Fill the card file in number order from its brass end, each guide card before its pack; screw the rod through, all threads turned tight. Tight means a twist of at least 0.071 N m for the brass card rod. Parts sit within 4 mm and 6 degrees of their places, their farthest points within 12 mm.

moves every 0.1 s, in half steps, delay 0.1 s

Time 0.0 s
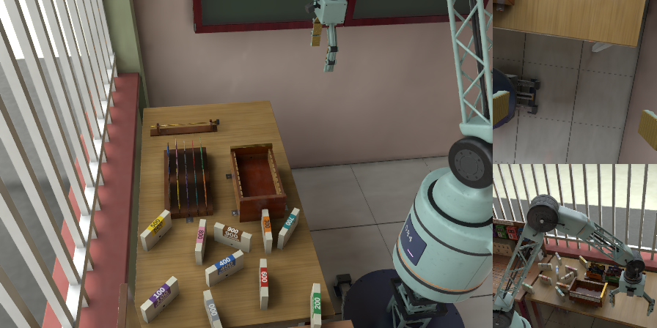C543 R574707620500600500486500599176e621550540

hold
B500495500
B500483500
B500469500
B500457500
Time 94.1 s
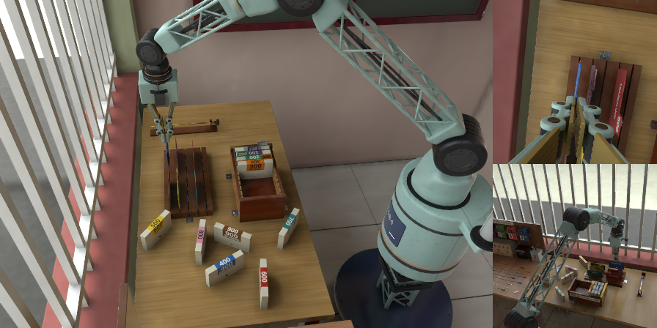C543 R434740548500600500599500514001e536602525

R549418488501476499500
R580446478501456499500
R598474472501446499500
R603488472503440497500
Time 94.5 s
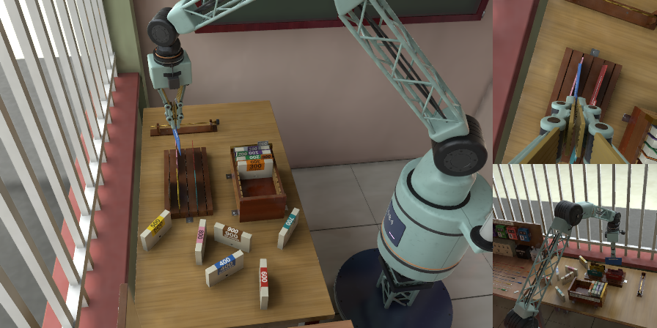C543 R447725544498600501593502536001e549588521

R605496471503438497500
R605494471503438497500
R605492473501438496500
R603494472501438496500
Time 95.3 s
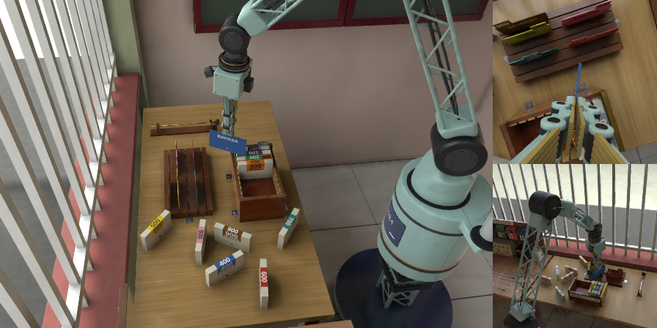C543 R492722532493600502525500597001e584562512

R598508475500446497500
R587518476497458497500
R557528484498474496500
R528532493498490496500
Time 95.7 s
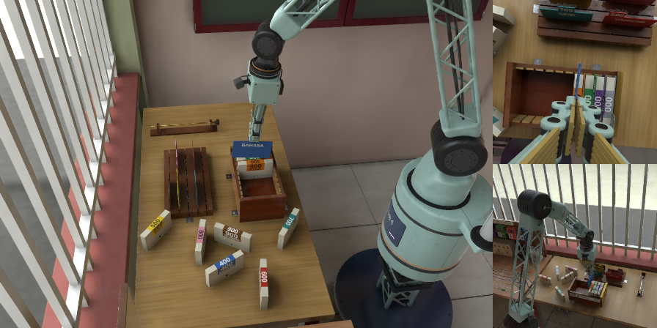C543 R512725526491600500488499599001e598555510

R508522497
hold
R500500500
hold
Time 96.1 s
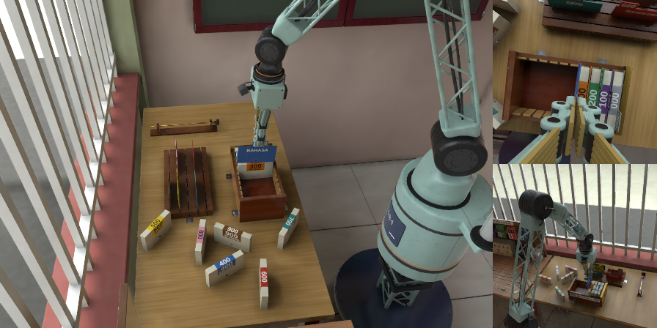C543 R514728526493600499486500599001e597556510

hold
hold
R500514500
R500528503
R499534504
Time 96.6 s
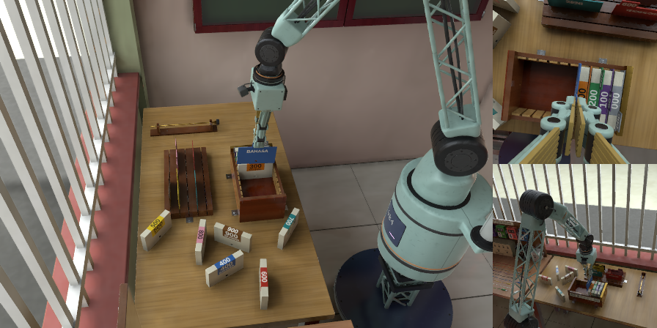C543 R514731526493600499486500599001e596556511

R502530504
R506530503
R504530501
R500526500501498496500
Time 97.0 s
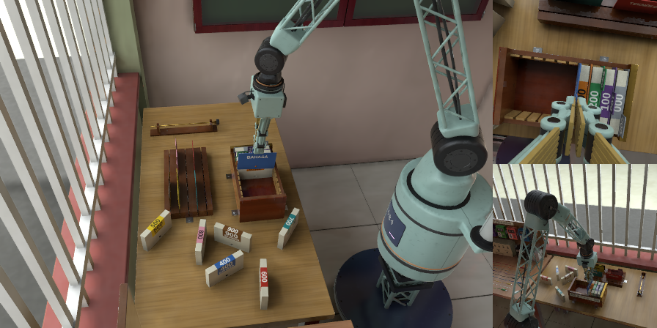C543 R515738527493600499487500599001e590559512

R494522500501498493500
R493526499501500490500
R494530497501500493500
R497532497501500499500
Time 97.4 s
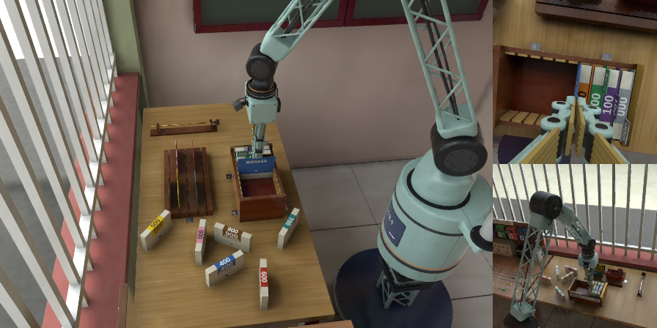C543 R513743526500600499486501599001e583562513

R499530499
R500522500
R499514501
R500504500
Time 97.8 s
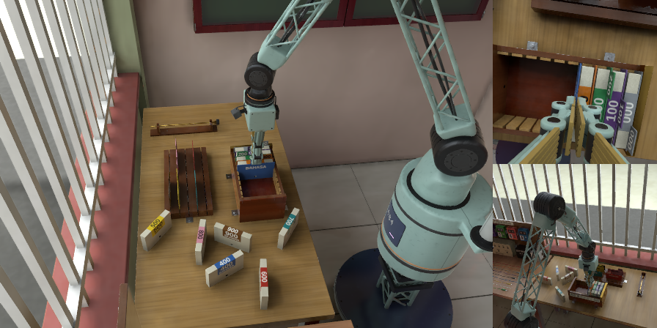C543 R513749526500600500486500599001e577566514

R500502500
hold
hold
R499498501500500500540
R500498500500500500540
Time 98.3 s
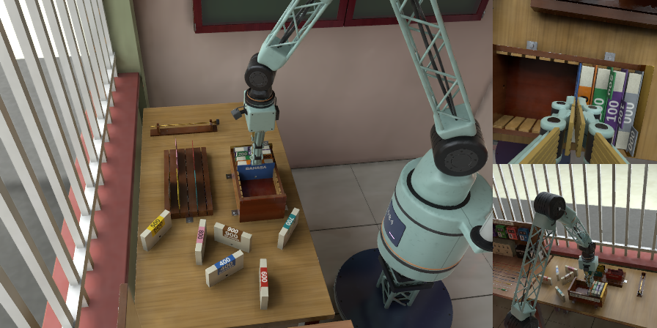C543 R513749526500600500486500599001e577566514

R500498500500500500540
R500494500500500500540
R500480500500500500540
R498462496500500500540
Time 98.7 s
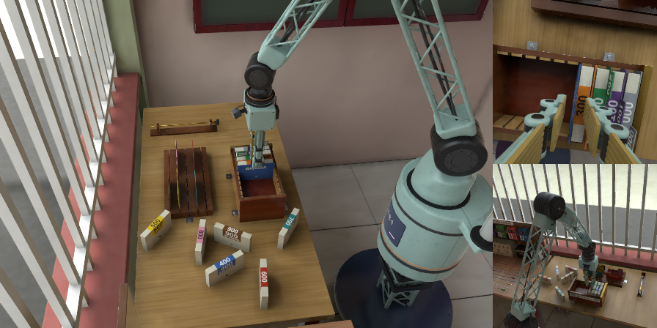C543 R513748526500600500486500599036e577566514

R495442482500498500540
R490432464500490500540
R483450436501472499540
R474480415501454499540
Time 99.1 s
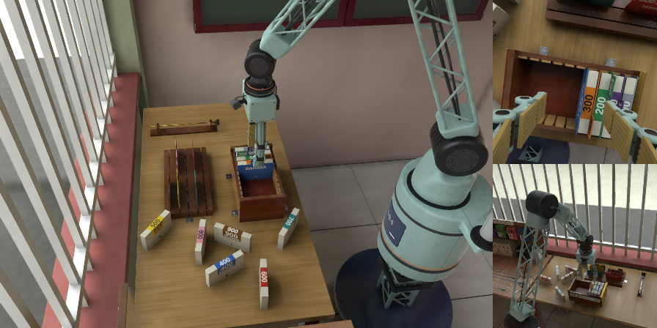C543 R511735521499600500480500598094e586561510

R474506406500442497536
R477514409499438499500
R476520411497438500500
R476522411496438499500
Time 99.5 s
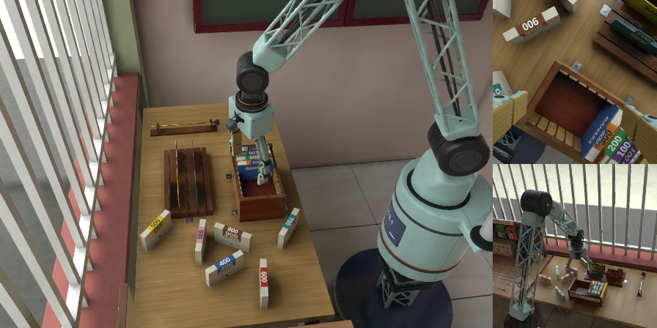C543 R506736501500600502441499581137e583561500

R476522411496438499500
R474524412496438502500
R477522412496438502500
R476522411494438500500
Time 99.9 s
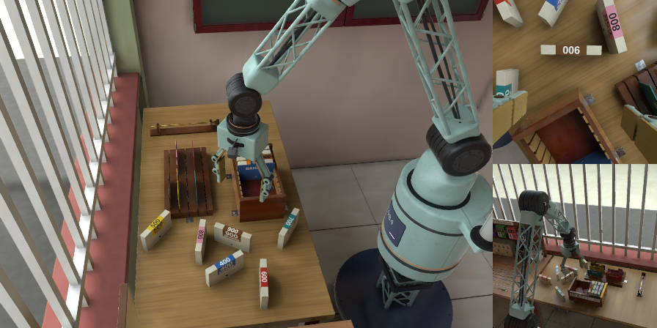C543 R501740482500600502411500545137e577565490

R474522409496438499500
R477522412497438500500
R476524411496438502500
R477524412496440502500
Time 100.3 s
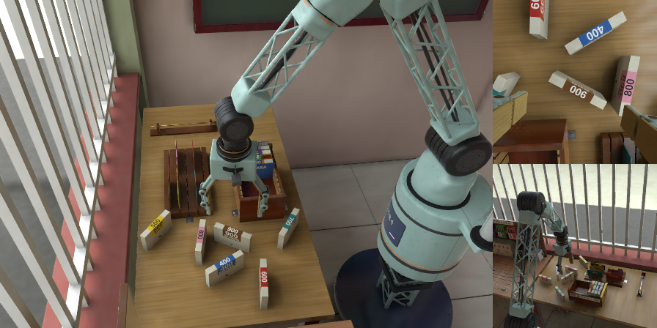C543 R495745463501600502400501499137e570570479

R474526412496440502500
R477532415496440502500
R479544425496448502500
R483552436496460502500
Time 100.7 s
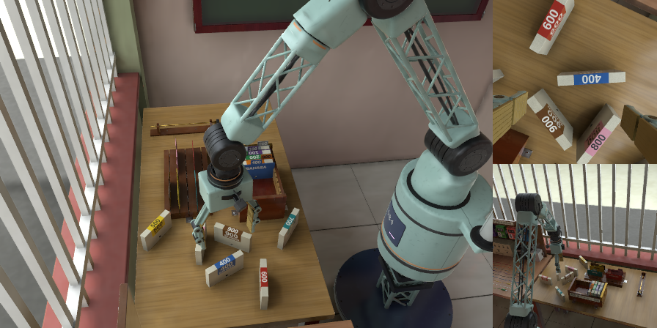C543 R490751444501600502411501455137e564576468

R488552460496476502500
R496542483
R498524496
hold
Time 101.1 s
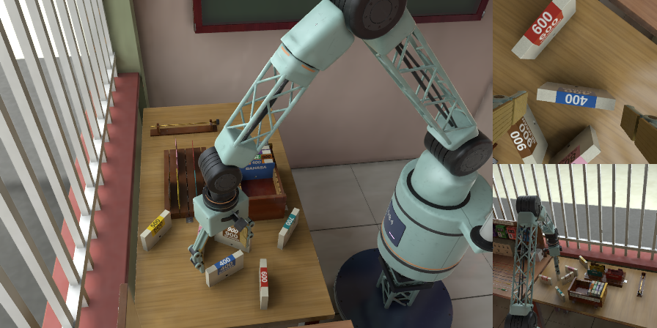C543 R488761437501600501418501442137e557583461

R500500500499500501500
hold
R500504500
R500512500
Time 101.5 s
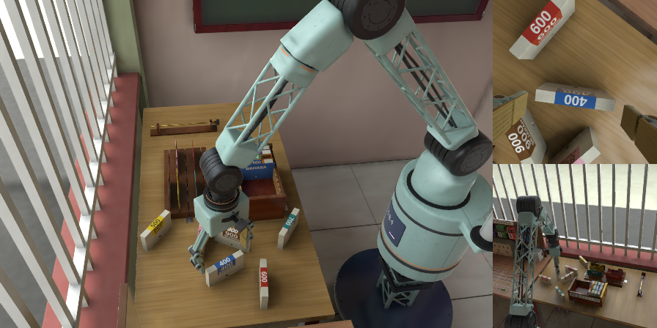C543 R488761437500600500418500442137e557584461

R500524500
R500528500
R501526501
hold
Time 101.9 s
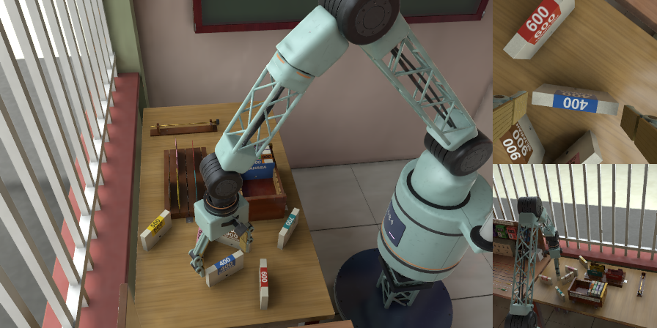C543 R488766437500600500418500442137e554587460

R500504500
hold
hold
R500500500500500500481
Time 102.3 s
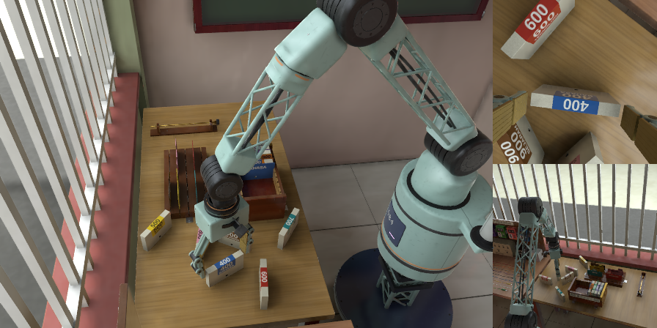C543 R488767437500600500418500442137e554587460

hold
hold
hold
hold
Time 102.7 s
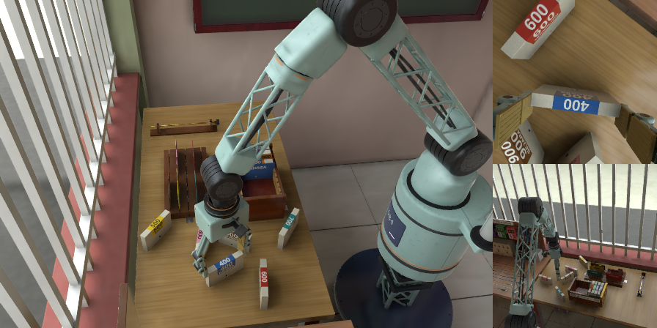C543 R488767437500600500418500442121e554587460

hold
R500498500500500500497
R501480501
R501456501
R503426508500504500500
R505412518501510499500
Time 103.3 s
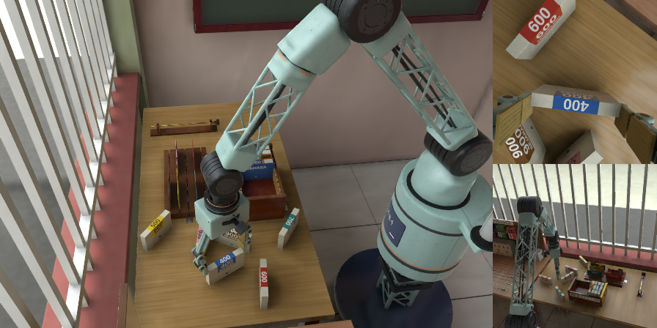C543 R488762437500600500418500442120e556584461

R508416526501530499500
R509434529500550497500
R510450533500560497500
R512460535501562499500
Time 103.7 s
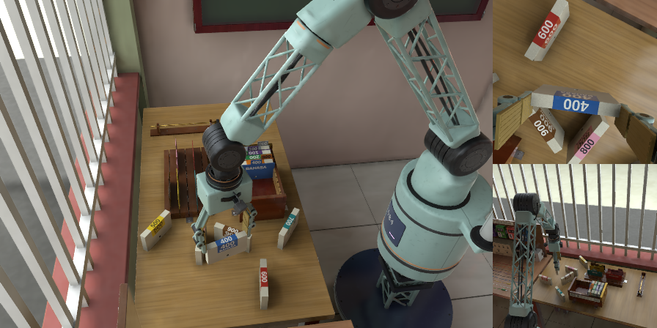C543 R490745442500600500408500462120e567575467

R512470538501562499500
R512476540500562497500
R514480545500560497500
R515486546503560497500
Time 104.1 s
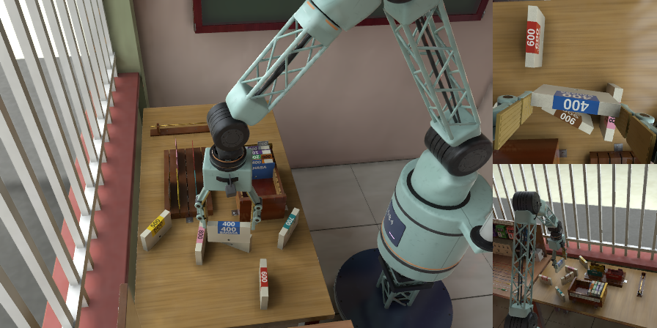C543 R492738451501600499400501509120e572570473

R515490546503560497500
R515492546500562497500
R514496547500562497500
R514500547501560499500
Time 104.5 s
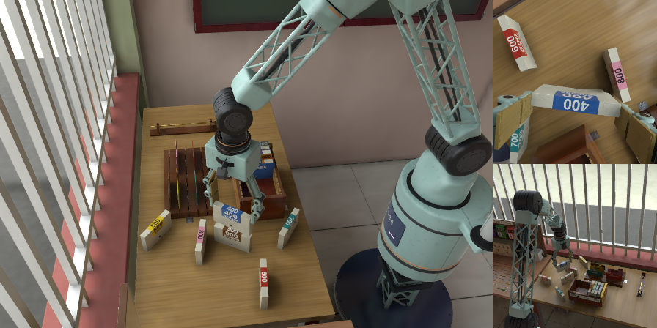C543 R496735461502600498416502554120e576567479

R517500547501560499500
R517498547501560499500
R514498547501560499500
R514500547500562500500
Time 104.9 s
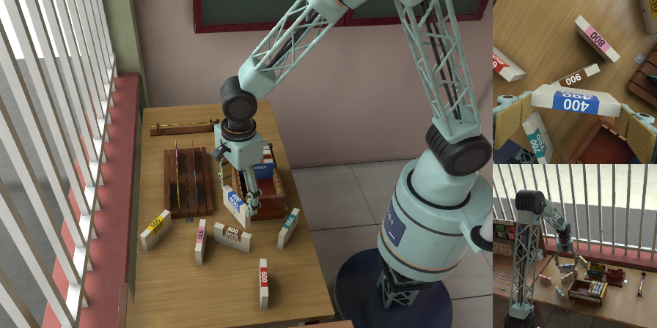C543 R500735473501600497454503589120e579564487

R517500547500562500500
R517500547499560499500
R514498547501560499500
R515498549501560499500
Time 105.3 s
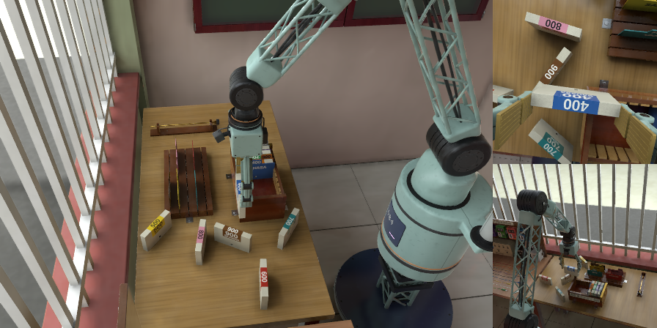C543 R502735482500600495495505600120e581563492

R517498547500560500500
R515500549500560500500
R517500547501562499500
R515498546501562499500
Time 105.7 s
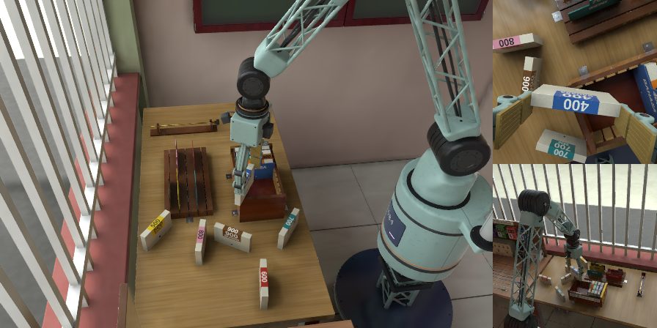C543 R506735493498600495541506591120e584561497

R515498549501560501500
R515500549501560501500
R515502546500560500500
R517500547501560499500
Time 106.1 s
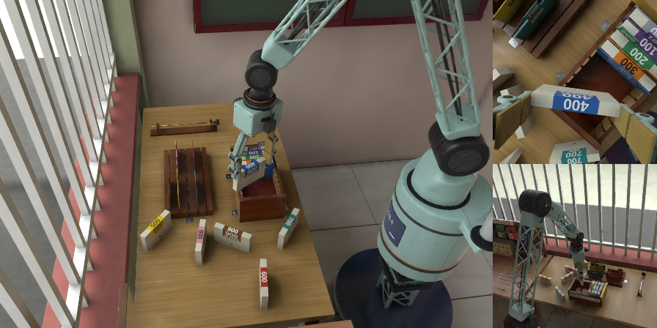C543 R509735503495600496578507562120e588559502

R518502554503560500500
R517504559501554501500
R515510552501536501500
R513514536503518500500
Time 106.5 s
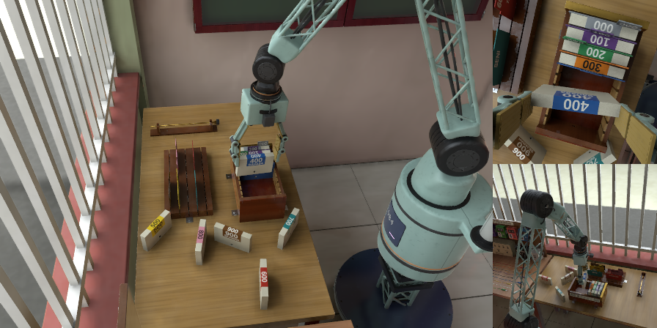C543 R513736515493600497597507522120e590558507

R505510518
hold
hold
R500500497
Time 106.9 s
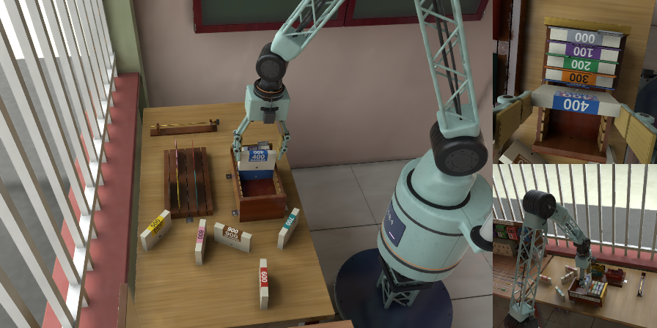C543 R515738520493600498599507514120e590559509

hold
hold
R502514504
R500528508501500499500
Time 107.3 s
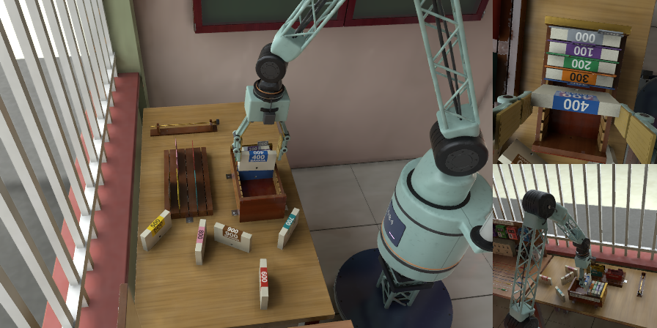C543 R515738519493600499599507514120e590559509

R503534508
R504530504
R503524503500500497500
R496522502501500493500
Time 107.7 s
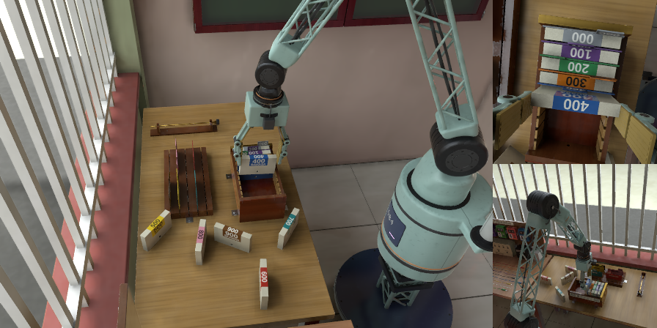C543 R515745521494600499599506514120e584561510

R493526502502500491500
R493530499502500491500
R494530500
R499528501
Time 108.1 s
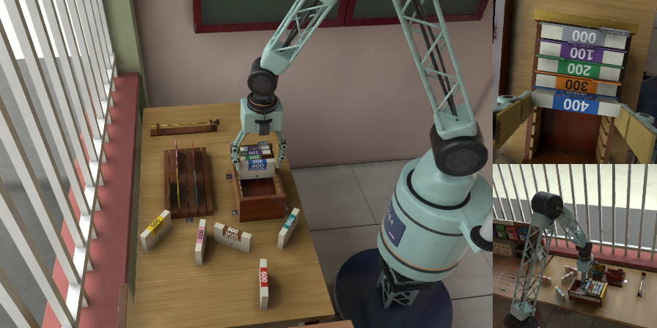C543 R514750521500600500599500514120e576566511

R503522500
R500514500
hold
R500500500
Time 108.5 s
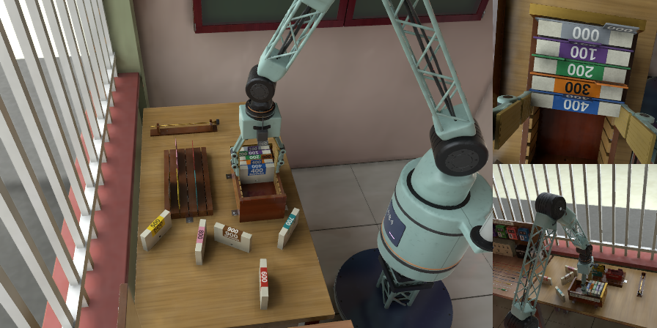C543 R514756521500600500599500514120e572569511

hold
hold
R500500500500500500511
hold
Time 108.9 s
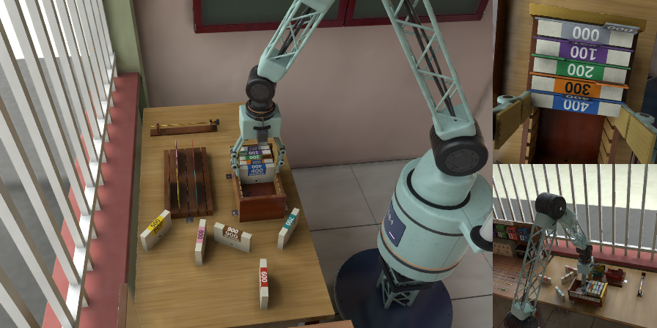C543 R514756521500600501599500514122e572569511

hold
hold
hold
R500494500
R500484500
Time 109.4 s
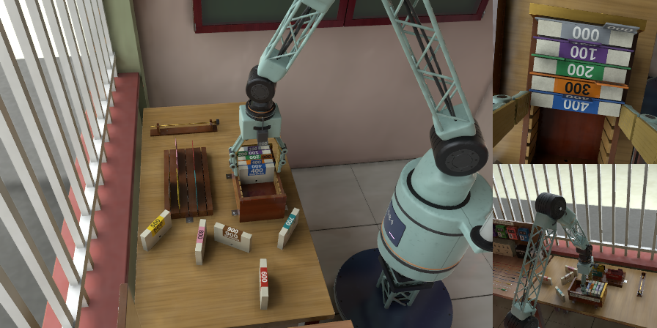C543 R514756521500600501599500514131e572569511

R500454500
R500432500
R500448500
R500484500
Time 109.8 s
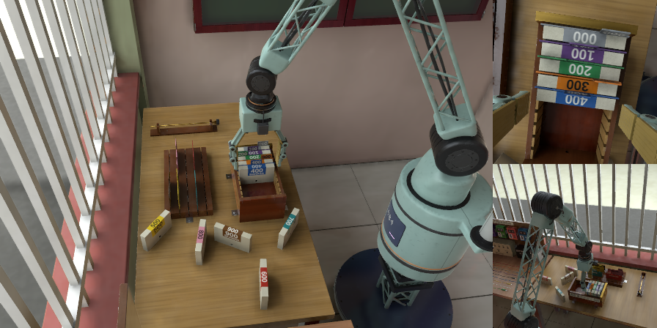C543 R514746521500600501599500514132e579564510

hold
R500500500
hold
hold
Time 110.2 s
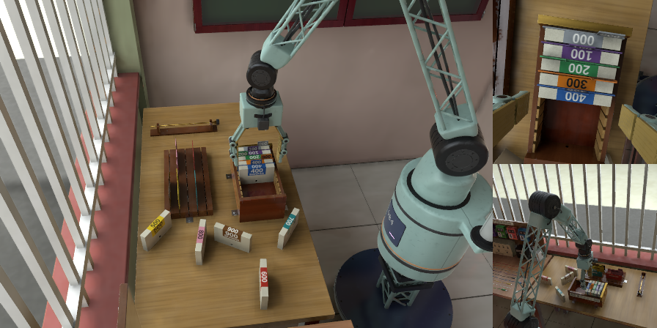C543 R514744521500600501599500514132e581563510

R490486499500500500460
R474474498500500500460
R450474498500500500460
R423486498500500500460
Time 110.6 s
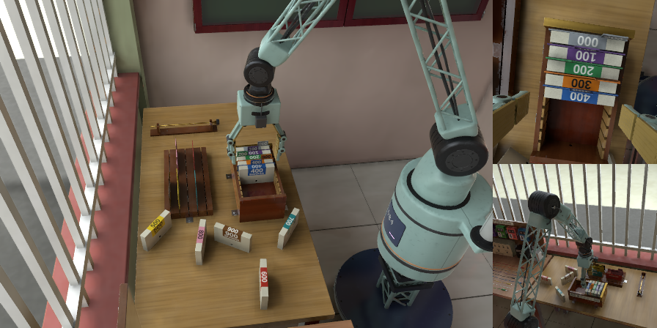C543 R510740521500600501599500514124e581563509

R406498496499500499460
R401504497500500500460
R395512497500500503460
R391514496500500503460
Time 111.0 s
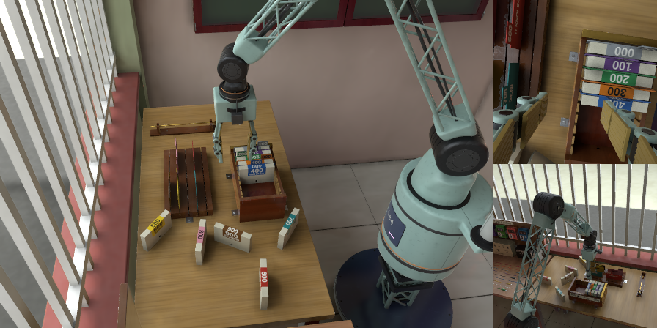C543 R492740521502600500599498514074e571569509

R389516497500500503460
R389518497499500504469
R394520495
R399522495
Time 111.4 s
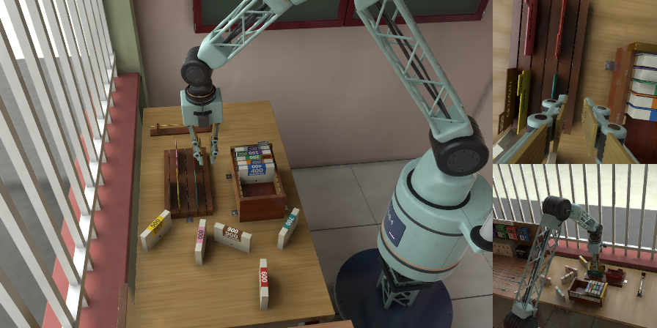C543 R468742520502600500599498514016e555581509

R409528496
R423534498
R452538500
R477534498
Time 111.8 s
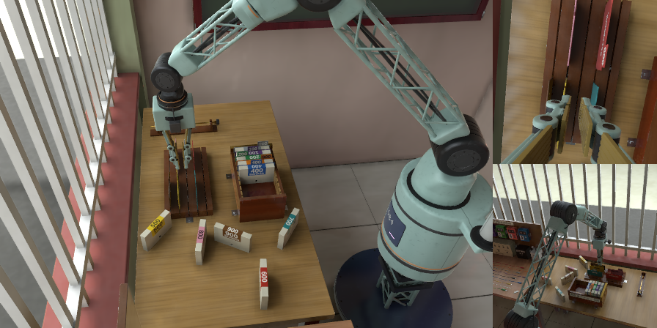C543 R449748519502600500599498514014e541593509

R494520500
R500508500
hold
hold
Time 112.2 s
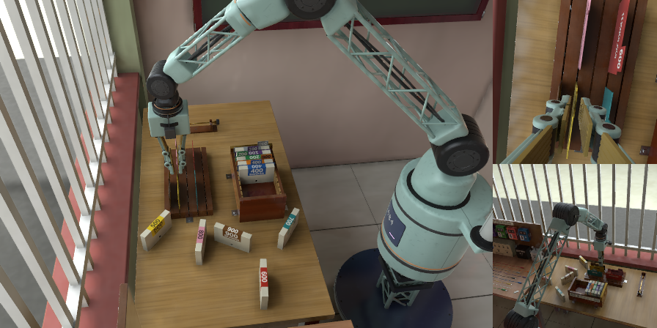C543 R446753519501600500599499514014e538597510

R500512500
R500524500
R500528500
R500524500
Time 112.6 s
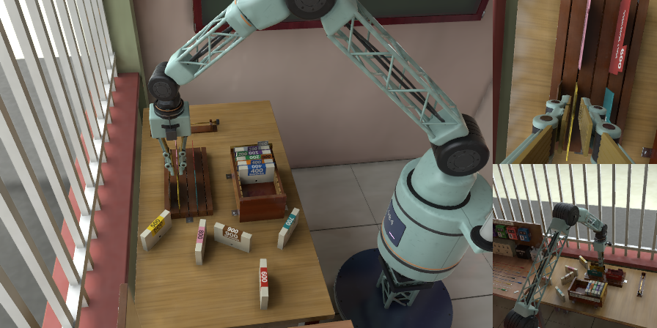C543 R446755519500600500599500514014e538597510

R500512500
hold
hold
hold
